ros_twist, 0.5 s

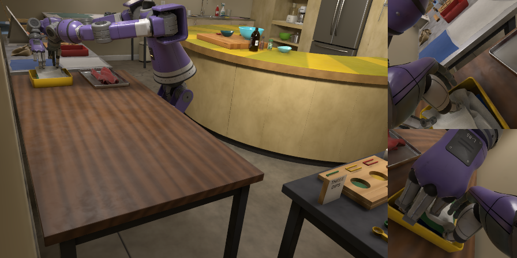R 597 -230 959, 6 5 -100, 1 100 5, 34, tips 15 22 125, 24 71 126, 7 72 125, -10 40 66. L 519 -228 961, 7 4 -100, 1 100 4, 35, tips 15 -22 125, 24 -72 125, 6 -72 125, -10 -40 66. Base. Camera 786 1631 1409, -50 -76 -41, -85 52 8

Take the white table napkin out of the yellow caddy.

right_twist: {linear: {x: 0.001, y: 0.007, z: -0.022}, angular: {x: -0.09, y: 0.01, z: 0.00}}
right_gripper: {position: 0.035}
right_thumb: {thumb_x: 0.000, thumb_y: 0.000, thumb_z: 0.000}
right_index: {index_x: 0.000, index_y: 0.000, index_z: 0.000}
right_middle: {middle_x: 0.000, middle_y: 0.000, middle_z: 0.000}
right_ring: {ring_x: 0.000, ring_y: 0.000, ring_z: 0.000}
left_twist: {linear: {x: 0.000, y: 0.008, z: -0.024}, angular: {x: -0.07, y: 0.02, z: 0.00}}
left_gripper: {position: 0.035}
left_thumb: {thumb_x: 0.000, thumb_y: 0.000, thumb_z: 0.000}
left_index: {index_x: 0.000, index_y: 0.000, index_z: 0.000}
left_middle: {middle_x: 0.000, middle_y: 0.000, middle_z: 0.000}
left_ring: {ring_x: 0.000, ring_y: 0.000, ring_z: 0.000}
cmd_vel: {linear: {x: 0.000, y: 0.000}, angular: {z: 0.000}}
